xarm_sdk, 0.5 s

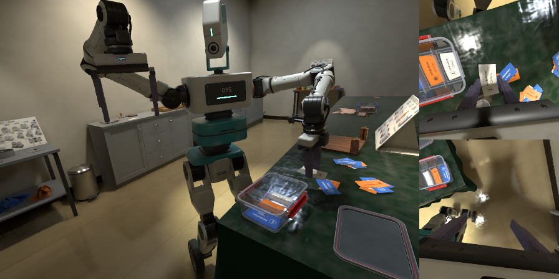R 347 -412 378, 0 0 -100, 0 -100 0, 128. L 479 184 99, -7 17 -98, -31 93 18, 49. Base. Camera 970 -407 464, -89 33 -30, 37 93 -8
right.set_servo_cartesian([347.3, -412.4, 377.6, 179.9, 0.0, -0.1])
right.set_gripper_position(850)
left.set_servo_cartesian([479.4, 184.4, 98.6, 169.5, -0.6, -161.7])
left.set_gripper_position(327)
base.move(0.0, 0.0, 0.0)

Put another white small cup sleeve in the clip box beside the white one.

right.set_servo_cartesian([347.1, -412.5, 377.7, 180.0, 0.0, -0.1])
left.set_servo_cartesian([475.9, 38.9, 113.1, 156.9, 0.1, -157.5])
left.set_gripper_position(263)
base.move(-0.1, -0.1, 0.0)
